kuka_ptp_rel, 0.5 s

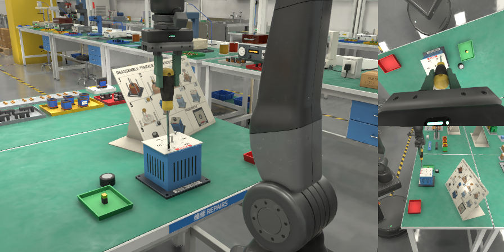R joints 31 10 83 0 88 -162, 355 -249 292, 1 1 -100, 75 66 1, 31. Torso joints 347. Base. Camera 86 553 469, 25 -91 -32, -96 -26 1

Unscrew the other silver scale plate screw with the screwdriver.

PTP_REL {A1 0.04, A2 -0.33, A3 -1.20, A4 0.15, A5 1.44, A6 32.91}
GRIP(21.4)
